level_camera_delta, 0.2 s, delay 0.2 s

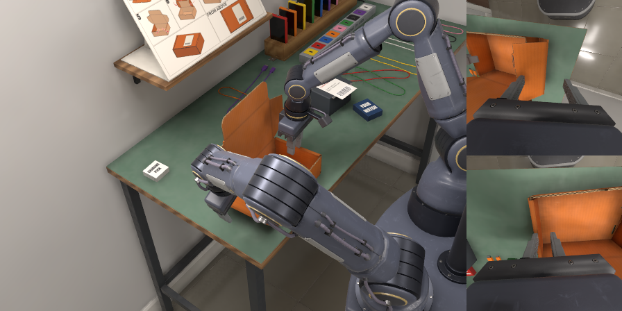R 92 969 1076, -5 100 5, -58 1 -81, 24. L -67 944 854, 17 92 34, -56 37 -74, 80. Base. Camera 1054, -5 68 74, 100 8 0

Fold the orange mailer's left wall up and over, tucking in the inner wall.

R501508500499500500499 L532523546507501495496 B500500500
